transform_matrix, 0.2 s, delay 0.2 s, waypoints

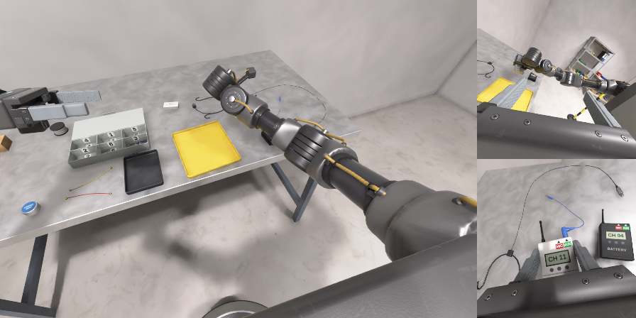R 748 -246 944, 38 -56 -73, -87 -49 -8, 61. L 540 154 1177, 5 -99 -13, -93 -9 34, 110. Camera 125 -22 1416, 62 -19 -76, -29 -96 0
right matrix: 0.315 -0.869 0.381 0.748 -0.668 -0.488 -0.562 -0.246 0.674 -0.078 -0.735 0.944; gripper: 0.061
left matrix: 0.352 -0.935 0.051 0.540 -0.100 -0.092 -0.991 0.154 0.931 0.344 -0.126 1.177; gripper: 0.110

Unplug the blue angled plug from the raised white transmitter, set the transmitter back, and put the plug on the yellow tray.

right matrix: 0.359 -0.688 0.631 0.742 -0.493 -0.714 -0.498 -0.242 0.793 -0.132 -0.595 0.987; gripper: 0.051
left matrix: 0.452 -0.891 0.054 0.554 -0.134 -0.127 -0.983 0.133 0.882 0.437 -0.177 1.182; gripper: 0.093
